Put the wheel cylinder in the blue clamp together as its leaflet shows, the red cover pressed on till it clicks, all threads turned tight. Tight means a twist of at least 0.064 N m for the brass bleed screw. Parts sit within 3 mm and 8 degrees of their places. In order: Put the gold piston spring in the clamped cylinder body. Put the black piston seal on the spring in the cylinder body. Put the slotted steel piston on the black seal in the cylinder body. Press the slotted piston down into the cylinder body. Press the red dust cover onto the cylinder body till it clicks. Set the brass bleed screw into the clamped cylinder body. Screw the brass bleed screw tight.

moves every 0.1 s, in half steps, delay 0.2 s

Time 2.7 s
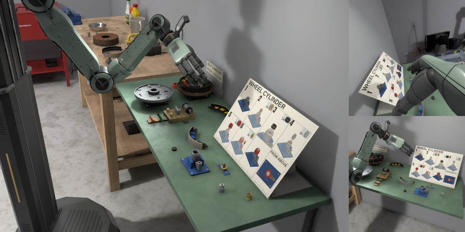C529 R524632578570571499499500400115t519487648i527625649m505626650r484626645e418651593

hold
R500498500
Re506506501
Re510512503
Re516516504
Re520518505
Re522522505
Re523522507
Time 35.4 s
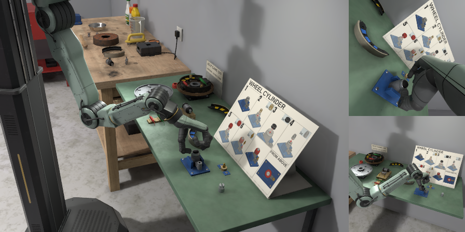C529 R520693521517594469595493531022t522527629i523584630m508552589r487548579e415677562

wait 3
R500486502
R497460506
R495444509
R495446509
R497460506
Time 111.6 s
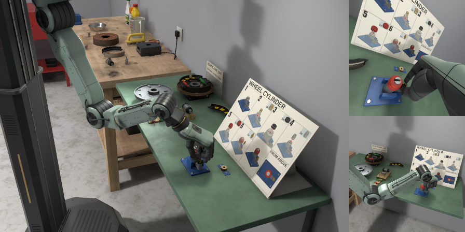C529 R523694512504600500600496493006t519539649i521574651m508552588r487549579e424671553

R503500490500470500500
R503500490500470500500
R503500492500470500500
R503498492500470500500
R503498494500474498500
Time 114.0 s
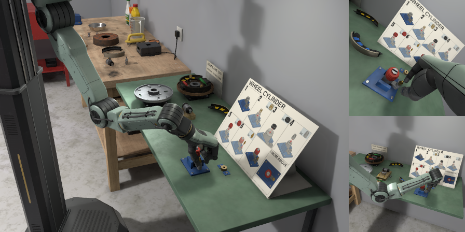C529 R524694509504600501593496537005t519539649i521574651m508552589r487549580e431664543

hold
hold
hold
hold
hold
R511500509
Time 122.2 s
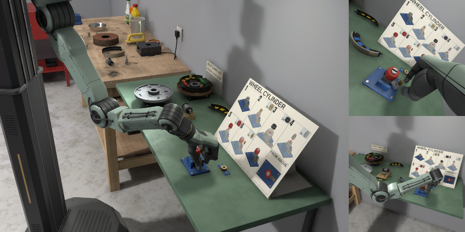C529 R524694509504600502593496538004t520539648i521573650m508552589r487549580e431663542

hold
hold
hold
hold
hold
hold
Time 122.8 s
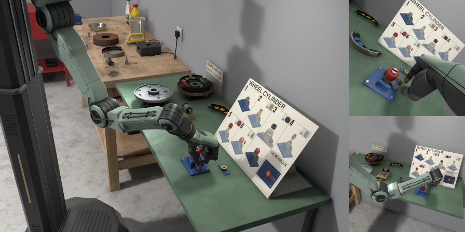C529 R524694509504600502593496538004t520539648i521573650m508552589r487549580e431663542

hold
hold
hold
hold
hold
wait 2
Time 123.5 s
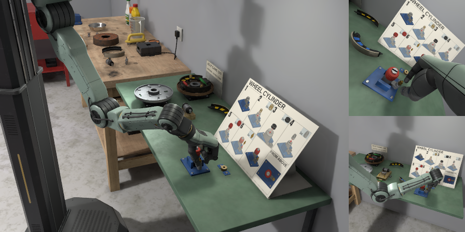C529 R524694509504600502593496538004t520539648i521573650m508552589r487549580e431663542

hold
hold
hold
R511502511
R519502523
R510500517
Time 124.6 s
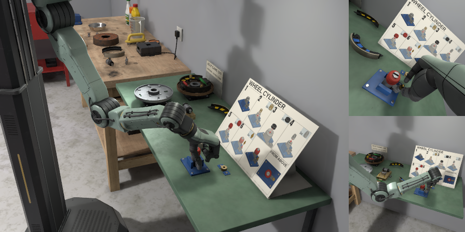C529 R525694512504600501593496538006t517538649i521573650m508552589r487549580e431664544

R498500516t505503500
R498500512
R484500500t504505499
R471500488t502506499
R480502485t500502499
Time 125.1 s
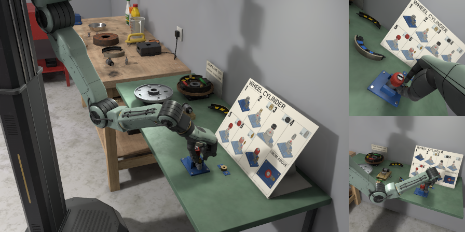C529 R522694514504600502593496538005t521538649i521573650m508552589r487549580e429666546

R495500489t498499500
R504500488
R506502487i500497499
R502500486t499499500i500496499
R498500488
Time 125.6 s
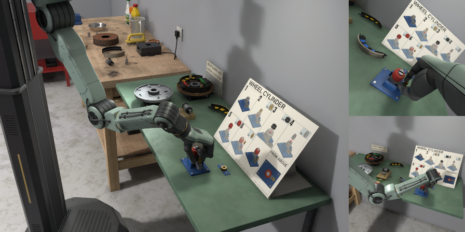C529 R521694512504600502592496538006t520539648i521576651m508552589r487549580e428666545

R493500489i500495499
R495500489i500494499
R511500493i501493499
R528500502
R533498512i500495499
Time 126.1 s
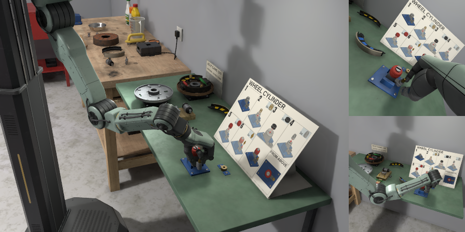C529 R521694509504600502593496538006t520539648i521576651m508552589r487549580e428665543

R527500522i500501500
R510500515i500503500
R495500507
R487500506
R487500508t503502500
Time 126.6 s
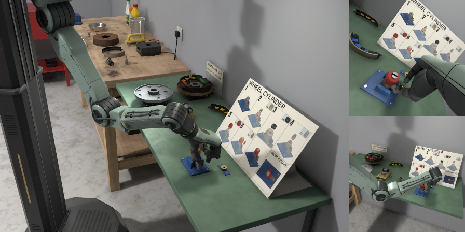C529 R526694512504600502593496538006t517537649i521572650m508552589r487549580e432663543

R491500511t504502500
R492500513
R496500516t505503500
R496500514t505504500
R484500502t504505500
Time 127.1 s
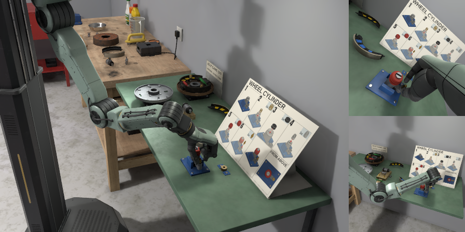C529 R524694514504600501593496538007t518536649i521573650m508552589r487549580e430665545

R471500488t502506499
R480500485t499502499
R498500488t498499500
R506500489
R504500486i499497500
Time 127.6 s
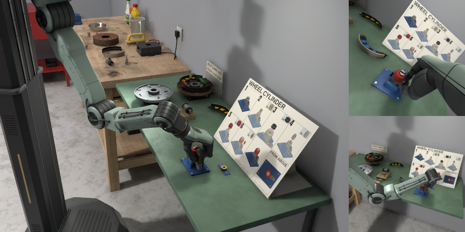C529 R520694513504600502592495538004t522541648i521576650m508552589r487549580e427667546

R500500486t499499500
R498500488
R495500489i500495499
R495500491i501494499
R511500493i501493498
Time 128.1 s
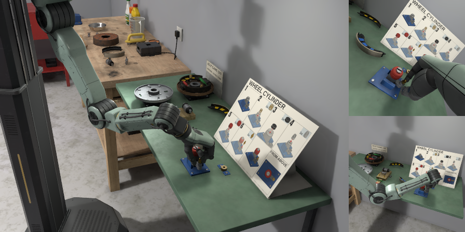C529 R521694510504600502593495538007t520539649i520577651m508552589r487549580e428665544

R528500500i501492498
R533500512
R527500522i500501500
R510500515i500503501
R495500507
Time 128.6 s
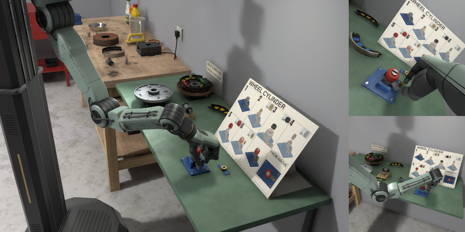C529 R526694511504600502593496538003t520539649i522570649m508552589r487549580e432663543

R487500506i499502501
R487500508t503502500
R491500511t504501500
R492500513t505502500
R496500516
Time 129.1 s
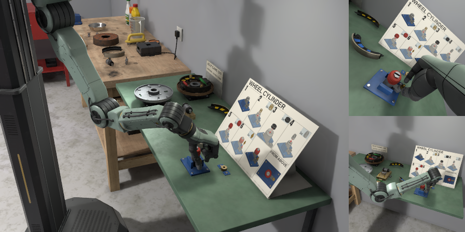C529 R524694513504600502593496538007t517537649i521573651m508552589r487549580e430665545

R496500514t505504499
R484500502t504505499
R471500488t502506498
R480500485t499502499
R498500488t498499500i500500499
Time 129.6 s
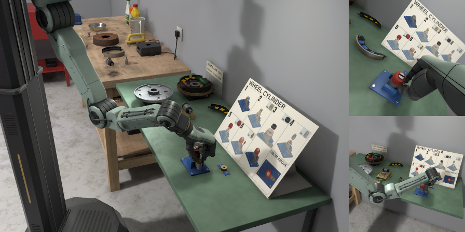C529 R521694514504600502593496538004t522540648i521573651m508552589r487549580e428667546

R506500489
R504500486t498498501
R500500486i501497499
R498500488i500496499
R495500489
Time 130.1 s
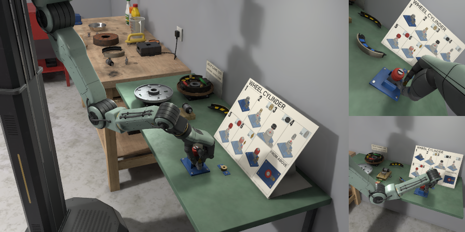C529 R521694511504600502592496538006t520539649i521576650m508552589r487549580e428666545

R495500489i500494499
R511500493i501493499
R524500499
R522498501i501495499
Ri500501500
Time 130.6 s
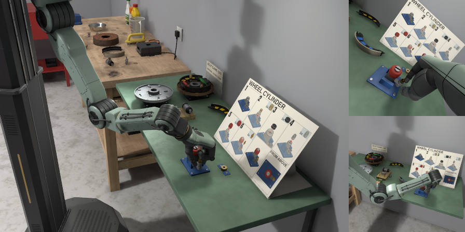C529 R523694509504600502593496538004t519539649i521571650m508552589r487549580e430664543

Ri499503501
hold
hold
Ri500501500
hold
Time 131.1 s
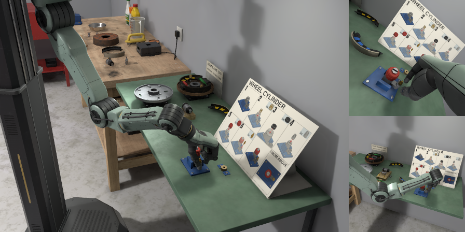C529 R524694509504600502593496538005t519539649i521573651m508552589r487549580e431663542

hold
hold
hold
hold
hold
hold
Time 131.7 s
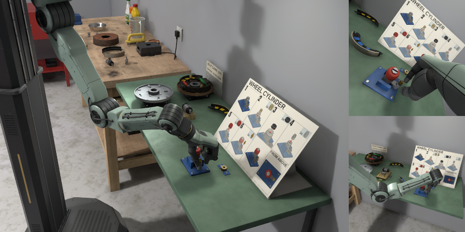C529 R524694509504600502593496538005t519539649i521573650m508552589r487549580e431663543

hold
hold
hold
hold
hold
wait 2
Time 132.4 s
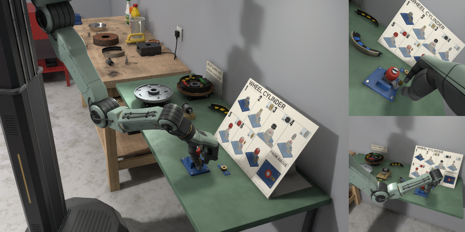C529 R524694509504600502593496538005t519539649i521573650m508552589r487549580e431663543

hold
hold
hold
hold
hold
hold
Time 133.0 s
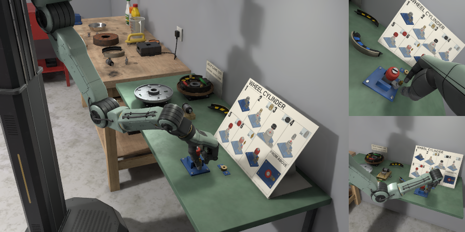C529 R524694509504600502593496538005t519539649i521573650m508552589r487549580e431663543

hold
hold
R511500511
R520500521
R510500515
R497500508
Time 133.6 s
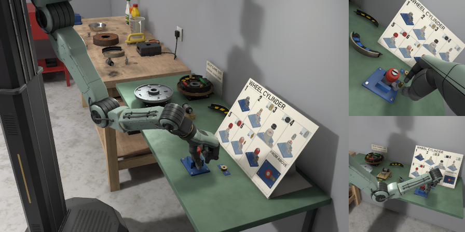C529 R526694511504600502593496538006t519538649i521573650m508552589r487549580e432663543

R489500507t503502500
R487500508
R489500511t504502500
R492500515t505502499
R498500516t505503499
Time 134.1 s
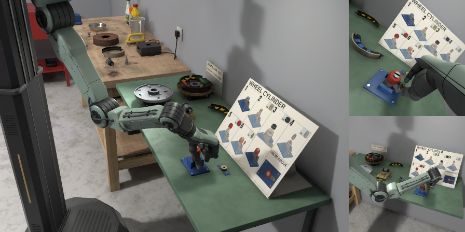C529 R524694513504600502593496538007t517537649i521573650m508552589r487549580e430665545

R498500514
R484500500t503506499
R470500486
R480500485t500502500
R497500490t498499500
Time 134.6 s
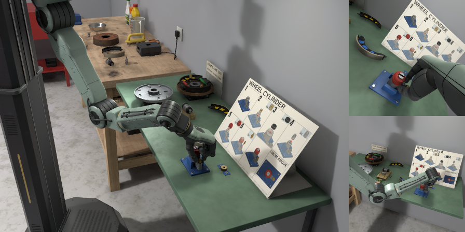C529 R521694514504600501593496538004t522540648i521573650m508552589r487549580e429666546

R506500489t498498500i500497499
R506500487
R502500486i500496499
R498500488i500496499
R493500489i500495499
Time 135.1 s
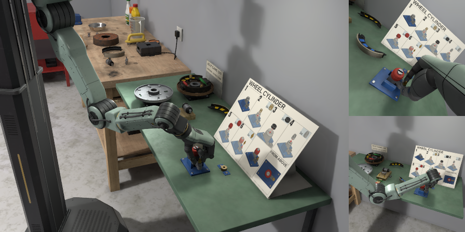C529 R521694511504600502592496538006t520539648i521576651m508552589r487549580e428666544

R495500491
R511500493i501493498
R526500499
R533500512i500495498
R527500522i500502500
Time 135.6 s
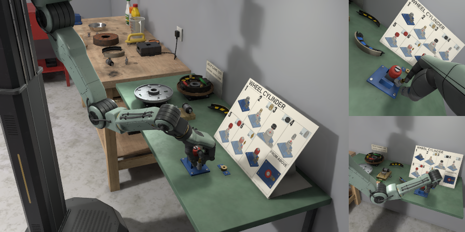C529 R523694509504600502593496538003t520539648i521571649m508552589r487549580e430664543

R510500515i499503501
R495500507
R489500507t502502500i500502501
R489500509
R491500511t504502500
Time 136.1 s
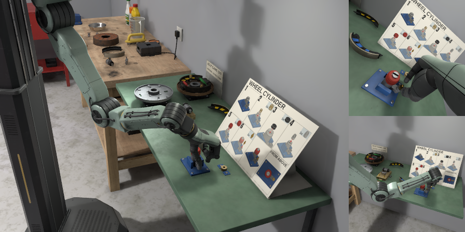C529 R526694512504600502593496538006t517538648i521573650m508552589r487549580e432664544

R492500515
R496500516t505503500
R496500514t505504500
R484500502t504506500
R471500488t502506499
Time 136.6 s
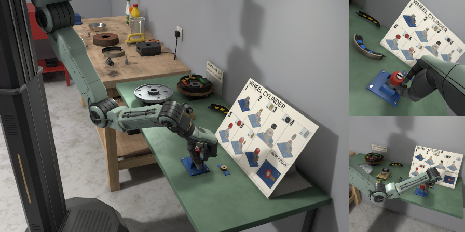C529 R524694514504600502593496538008t519535649i521573650m508552589r487549580e430665545

R480500485t500502499
R495500489t498499500
R504500488t498498500
R506500487t498498500i500497499
R502500486
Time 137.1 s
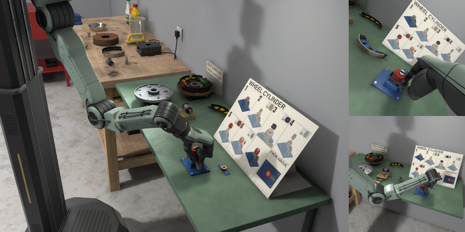C529 R520694512504600502592495538005t521540649i521576651m508552589r487549580e428666545

R498500486i499496499
R494500487i500495499
R495500491i500493499
R510500497
R526500499i501493498
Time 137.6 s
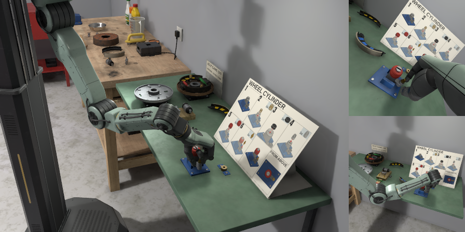C529 R520694509504600502593495538006t520539648i520577651m508552589r487549580e428665543

R522500501
Ri500501500
Ri500504501
hold
hold
